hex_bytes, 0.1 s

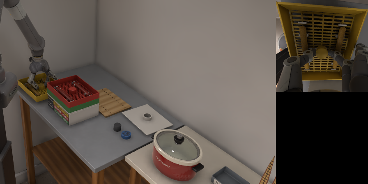R -493 1046 1745, 4 100 4, 74 -5 68, 33, tips 0 -30 175, 30 111 168, 0 26 177, -30 111 168. Base. Camera 1085, 5 51 86, 99 -10 0

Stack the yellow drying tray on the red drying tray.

7FD808777800800800E188008008008007DC8198007F47FE800800800800800800
